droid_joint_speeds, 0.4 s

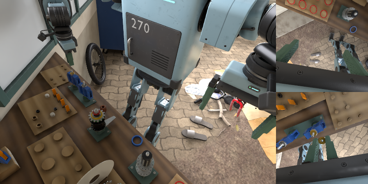R joints 71 71 -77 135 75 -88 79, 293 -297 976, 1 -1 -100, -28 -96 0, 17. L joints -10 107 27 126 109 -88 42, 307 380 1149, 0 0 -100, 0 -100 0, 110. Torso joints 519. Base. Camera 626 336 1427, -60 -40 -69, -62 78 8

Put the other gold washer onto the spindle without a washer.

[0.18, -0.74, 0.05, -0.13, 0.10, -0.35, 0.54, 1.00, -0.01, 0.00, 0.00, 0.00, 0.00, 0.00, 0.00, 0.00, 0.001, 0.000, 0.000, 0.000]
